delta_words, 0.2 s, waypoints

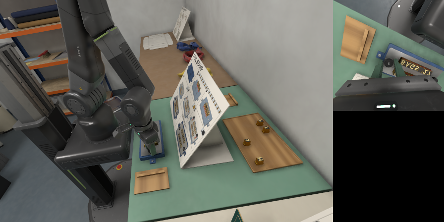R -134 502 400, 0 100 0, -58 0 82, 31. Base. Camera 541, -9 62 78, 99 14 0

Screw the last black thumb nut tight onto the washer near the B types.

R left 3 up 30 away 2 tipaway 0 B500500500
